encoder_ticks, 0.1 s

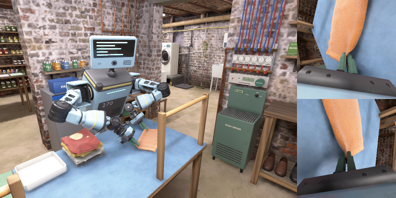R joints 124 44 -120 120 36 -35 -17, 521 -102 843, 51 48 -72, 62 37 69, 6. L joints 120 11 -118 131 46 -105 62, 407 86 843, 66 23 -71, -62 -37 -69, 5. Torso joints 386. Base. Camera 1246 -726 1478, -67 67 -32, 71 71 1
3454,2551,684,3415,2453,1654,1852,6,3415,2175,706,3542,2570,856,2759,5,386,0,0,2048

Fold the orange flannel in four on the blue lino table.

3457,2553,683,3419,2454,1652,1852,20,3430,2166,699,3545,2583,865,2771,20,386,0,0,2048
